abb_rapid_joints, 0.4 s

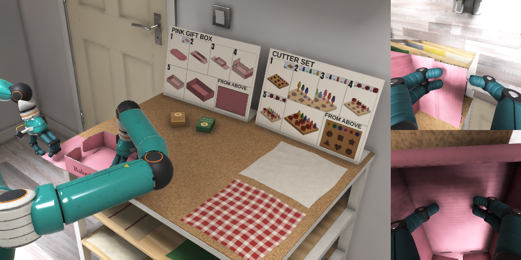R joints 111 49 -71 89 93 -87 -122, 547 -61 12, -2 9 -100, -99 -12 1, 60, tips 0 -39 137, 12 38 138, -12 38 139. L joints 93 94 -67 123 -75 62 146, 441 230 5, 4 -35 -94, -12 93 -35, 44, tips 0 31 129, 12 -30 131, -12 -30 130. Torso joints 343. Base. Camera -197 -973 897, 65 55 -53, 64 -76 0
T_ROB_R: MoveAbsJ [111.3,48.8,-71.4,89.3,93.1,-86.7,-121.7], vmax, fine, tool0;
T_ROB_R: g_MoveTo 59.7;
T_ROB_R: Set_thumb [0.0,-38.9,136.7];
T_ROB_R: Set_index [11.5,38.1,138.3];
T_ROB_R: Set_middle [-11.5,37.7,138.6];
T_ROB_L: MoveAbsJ [92.7,94.3,-66.9,123.0,-74.7,61.8,145.6], vmax, fine, tool0;
T_ROB_L: g_MoveTo 43.6;
T_ROB_L: Set_thumb [0.0,31.0,129.2];
T_ROB_L: Set_index [11.5,-29.8,130.5];
T_ROB_L: Set_middle [-11.5,-29.5,130.4];
Set_torso [343.4];
Set_base [0.0,0.0,0.0];

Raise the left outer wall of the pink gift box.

T_ROB_R: MoveAbsJ [110.4,48.9,-71.9,89.8,92.2,-85.2,-121.5], vmax, fine, tool0;
T_ROB_R: g_MoveTo 61.4;
T_ROB_R: Set_thumb [0.0,-39.9,137.1];
T_ROB_R: Set_index [11.5,39.3,142.2];
T_ROB_R: Set_middle [-11.5,37.6,138.7];
T_ROB_L: MoveAbsJ [93.4,91.6,-68.6,122.9,-77.3,60.8,148.1], vmax, fine, tool0;
T_ROB_L: g_MoveTo 43.9;
T_ROB_L: Set_thumb [0.0,31.1,129.2];
T_ROB_L: Set_index [11.5,-29.6,130.0];
T_ROB_L: Set_middle [-11.5,-29.3,130.3];
Set_torso [342.4];
Set_base [0.1,0.0,0.0];
